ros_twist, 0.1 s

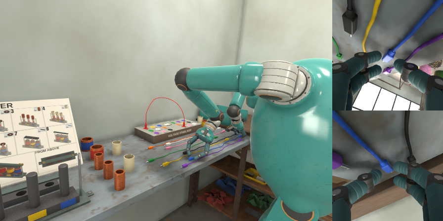R 350 -316 25, 5 -68 -73, 91 -28 32, 16, tips 0 -17 145, 12 17 147, -12 16 146. L 340 188 25, 3 68 -73, -89 -31 -33, 17, tips 0 18 145, 12 -17 147, -12 -16 146. Base. Camera -166 860 411, 71 -67 -21, -68 -73 5

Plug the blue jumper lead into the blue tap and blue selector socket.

right_twist: {linear: {x: 0.000, y: -0.004, z: -0.024}, angular: {x: 0.00, y: 0.00, z: 0.00}}
right_gripper: {position: 0.012}
right_thumb: {thumb_x: 0.000, thumb_y: 0.033, thumb_z: 0.000}
right_index: {index_x: 0.000, index_y: -0.045, index_z: 0.000}
right_middle: {middle_x: 0.000, middle_y: -0.033, middle_z: -0.001}
left_twist: {linear: {x: 0.001, y: -0.001, z: -0.030}, angular: {x: 0.00, y: 0.00, z: 0.00}}
left_gripper: {position: 0.013}
left_thumb: {thumb_x: 0.000, thumb_y: -0.028, thumb_z: 0.000}
left_index: {index_x: 0.000, index_y: 0.054, index_z: 0.002}
left_middle: {middle_x: 0.000, middle_y: 0.041, middle_z: 0.000}
cmd_vel: {linear: {x: 0.000, y: 0.000}, angular: {z: 0.00}}
